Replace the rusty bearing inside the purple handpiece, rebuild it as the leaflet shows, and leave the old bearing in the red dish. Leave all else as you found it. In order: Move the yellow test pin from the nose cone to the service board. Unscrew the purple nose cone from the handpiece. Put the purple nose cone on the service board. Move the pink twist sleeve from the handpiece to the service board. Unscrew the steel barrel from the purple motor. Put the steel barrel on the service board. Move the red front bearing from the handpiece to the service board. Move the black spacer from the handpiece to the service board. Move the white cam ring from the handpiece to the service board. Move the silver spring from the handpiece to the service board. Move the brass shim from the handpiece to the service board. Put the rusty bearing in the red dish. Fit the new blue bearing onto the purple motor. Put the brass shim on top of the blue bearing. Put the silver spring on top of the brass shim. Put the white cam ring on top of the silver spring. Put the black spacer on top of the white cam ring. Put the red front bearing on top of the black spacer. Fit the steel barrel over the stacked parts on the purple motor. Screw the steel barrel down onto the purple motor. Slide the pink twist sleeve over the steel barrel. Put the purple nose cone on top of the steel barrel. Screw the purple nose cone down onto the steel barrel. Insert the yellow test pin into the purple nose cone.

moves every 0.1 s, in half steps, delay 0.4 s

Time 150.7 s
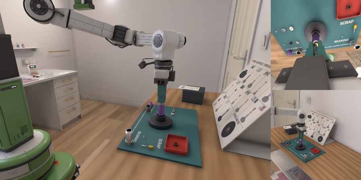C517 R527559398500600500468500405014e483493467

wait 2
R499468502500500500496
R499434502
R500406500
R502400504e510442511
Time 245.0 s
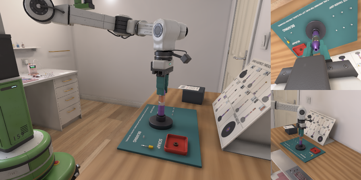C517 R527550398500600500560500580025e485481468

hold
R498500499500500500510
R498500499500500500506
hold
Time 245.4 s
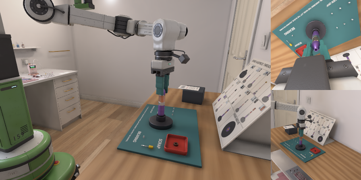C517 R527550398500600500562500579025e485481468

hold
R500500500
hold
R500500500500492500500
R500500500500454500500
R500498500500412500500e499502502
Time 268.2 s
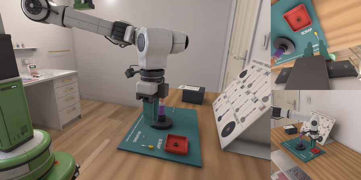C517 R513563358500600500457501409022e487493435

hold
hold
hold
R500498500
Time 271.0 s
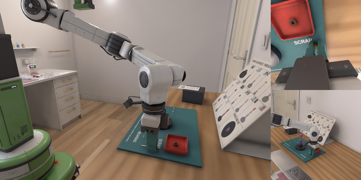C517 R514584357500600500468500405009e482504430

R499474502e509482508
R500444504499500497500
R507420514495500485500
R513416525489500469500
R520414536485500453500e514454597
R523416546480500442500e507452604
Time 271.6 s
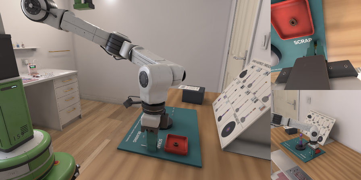C517 R514579357501600500468500405009e484501433

R524416551479500437500
R523416553479500437500
R521420552479500437500
R519428555479500437500
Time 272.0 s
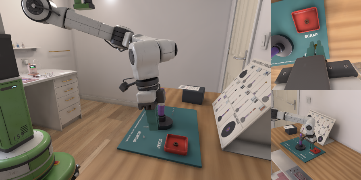C517 R518563363527596491468500405009e486492452

R520434558479500437500e464512582
R519438560477500435500e457520582
R518442561478500434500e449534576
R515446562480500435500e442544572
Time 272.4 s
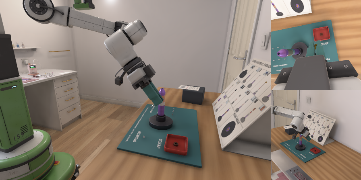C517 R522546375567571478468500405009e482489472

R513464558482498446500e442546560
R513486551486498458500e448544545
R511506535491500473500
R506518520495500485500
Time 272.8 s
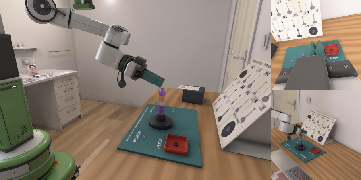C517 R526533387590530469468500405009e472494489

R503524509498500492500
R501526503
R500516500
R500506500
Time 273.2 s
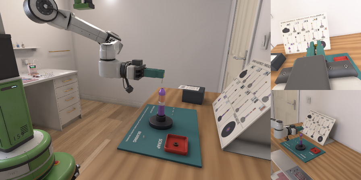C517 R528531397595502468468500405009e463502495

hold
hold
R500502500
R498506499
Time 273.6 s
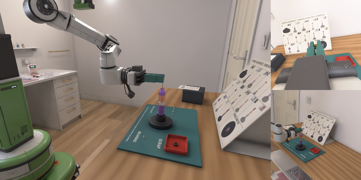C517 R529535397595499468468500405009e462505495

R498506499
R500504500
R500504500
R500504500
hold
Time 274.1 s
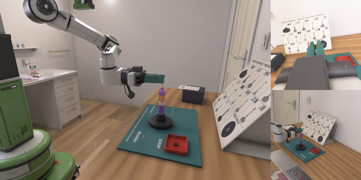C517 R529536397595500468468500405009e462505495

hold
R500508500
R500516500e502506494
R500518500
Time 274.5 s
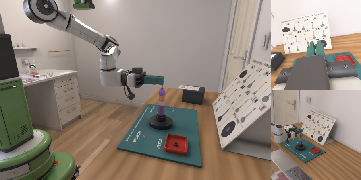C517 R529537397595500468468500405009e462506495

R500514500
R500512500
R500512500
R500508500
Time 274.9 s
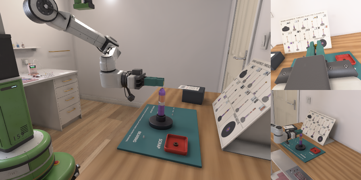C517 R529539397595499468468500405009e462507494

R500504500
hold
hold
R500500500
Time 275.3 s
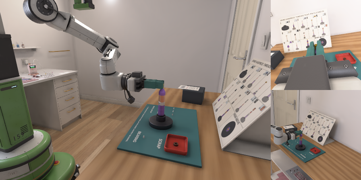C517 R529541397595499468468500405009e461508494

R500498500
hold
hold
R500498500500500500518
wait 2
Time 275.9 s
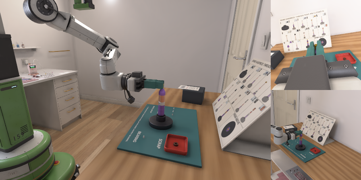C517 R529541397595500468468500405009e461508494

hold
hold
hold
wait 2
R481500507
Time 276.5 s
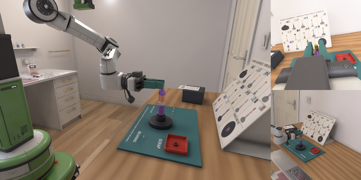C517 R529541397595500468468500405027e461507494

R461498513
R446492518e480498523
R443486518
R450482518
R461482513
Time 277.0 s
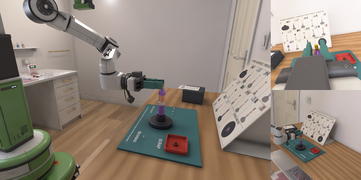C517 R526541398595500468468500405027e459508496

R477488507
hold
hold
hold
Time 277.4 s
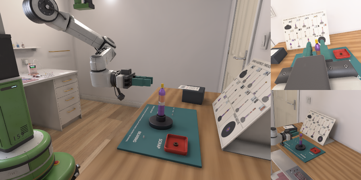C517 R515538402595500468468500405027e455507501

R500500500
hold
hold
hold
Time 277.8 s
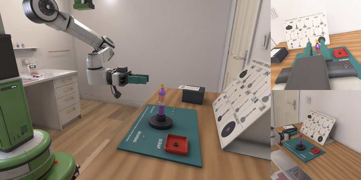C517 R513537402595500468468500405027e454507501

hold
hold
hold
hold
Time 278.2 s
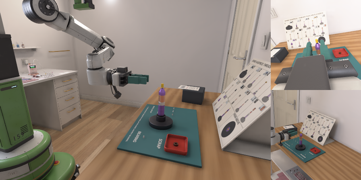C517 R513537402595500468468500405027e454507501

hold
hold
hold
hold
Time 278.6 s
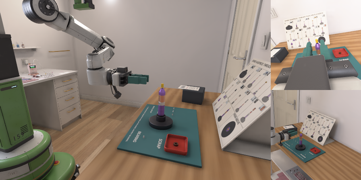C517 R513537402595500468468500405027e454507501

done
